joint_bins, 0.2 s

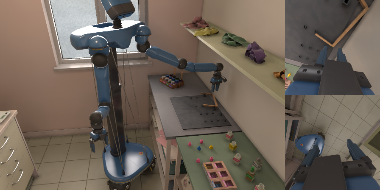R joints 45 1 116 0 -113 -45, 336 -470 972, 5 -5 -100, 0 -100 5, 94. L joints 42 58 33 0 -91 113, 562 647 1030, 0 0 -100, 42 91 0, 34. Torso joints 780. Base. Camera 1265 -988 1947, -61 61 -50, 71 70 -2

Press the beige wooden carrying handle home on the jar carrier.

128 128 128 128 128 128 255 127 120 140 128 126 111 92 128 128 128 128
